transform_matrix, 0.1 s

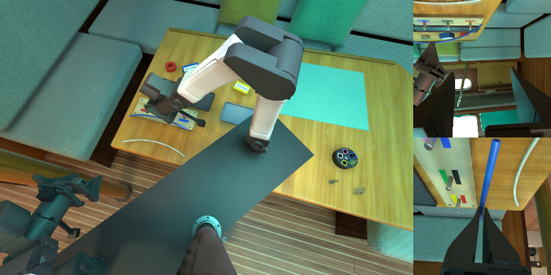R 350 -107 114, 47 30 -83, -53 85 0, 5. L 284 194 191, 67 -62 -42, 66 75 -5, 75. Camera -1 -34 760, 29 -22 -93, -60 -80 0
right matrix: -0.703 -0.531 0.473 0.350 -0.441 0.847 0.297 -0.107 -0.559 0.000 -0.829 0.114; gripper: 0.005
left matrix: -0.341 0.661 0.668 0.284 0.245 0.749 -0.616 0.194 -0.908 -0.046 -0.417 0.191; gripper: 0.075

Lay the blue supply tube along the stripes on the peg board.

right matrix: -0.730 -0.479 0.488 0.366 -0.391 0.878 0.278 -0.133 -0.561 0.012 -0.828 0.120; gripper: 0.003
